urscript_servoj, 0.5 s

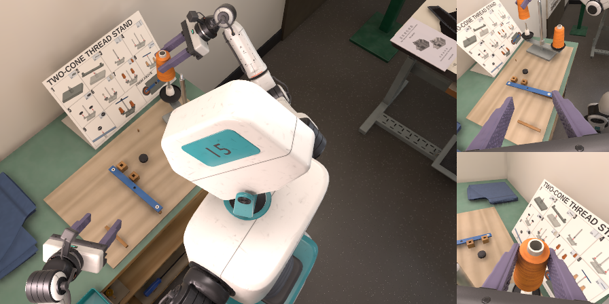R joints 39 37 10 87 -106 95 -41, 590 -335 278, 56 60 -57, 74 -68 0, 50. L joints 24 50 9 131 -80 94 -17, 376 183 306, 28 -70 -66, -93 -36 -1, 70. Torso joints 394. Base. Camera -78 318 1334, 25 -41 -88, -84 -54 1
servoj([0.6775, 0.6428, 0.1721, 1.5247, -1.8525, 1.6496, -0.7083]) # right
rq_move(156) # right
servoj([0.4179, 0.8796, 0.1521, 2.2888, -1.3954, 1.6358, -0.2937]) # left
rq_move(116) # left
set_torso([0.394])
set_base([0.000, 0.000, 0.0000])

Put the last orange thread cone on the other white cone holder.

servoj([0.6395, 0.6454, 0.1824, 1.5155, -1.8497, 1.6265, -0.7412]) # right
rq_move(182) # right
servoj([0.4170, 0.8798, 0.1528, 2.2890, -1.3954, 1.6358, -0.2939]) # left
set_base([0.000, 0.000, 0.0004])
